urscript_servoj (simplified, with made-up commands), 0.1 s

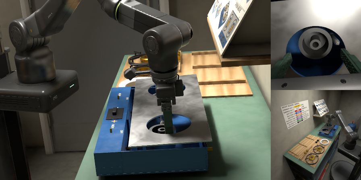R joints 24 68 36 2 76 -43, 692 -345 920, 1 4 -100, -31 95 3, 101. Torso joints 499. Base. Camera 1037 -1394 1416, -36 87 -34, 93 35 -8
servoj([0.4217, 1.1890, 0.6344, 0.0412, 1.3189, -0.7443])
rq_move(22)
set_torso([0.499])
set_base([0.000, 0.000, 0.0000])

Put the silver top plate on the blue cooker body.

servoj([0.4300, 1.2013, 0.6140, 0.0723, 1.3492, -0.7589])
rq_move(0)
set_base([0.000, 0.000, 0.0004])
